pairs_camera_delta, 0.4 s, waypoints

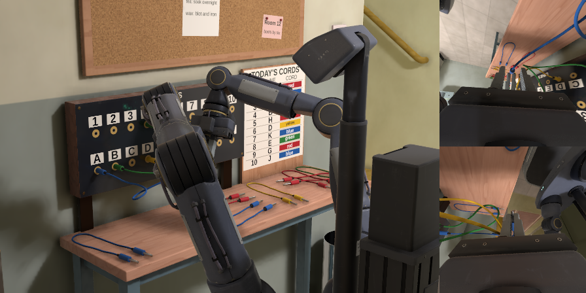R -38 43 1616, -19 96 -18, 91 10 -39, 5. L -72 40 1538, 25 63 74, -91 -10 39, 33. Base. Camera 630, 0 -97 -24

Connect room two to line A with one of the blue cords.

R: position x=+0 y=+0 z=+0 grip=-5 | L: position x=+14 y=+12 z=+37 rotation rx=-1.9 ry=-0.4 rz=+0.3 | base forward=+0 left=+0 turn_left=+0.0
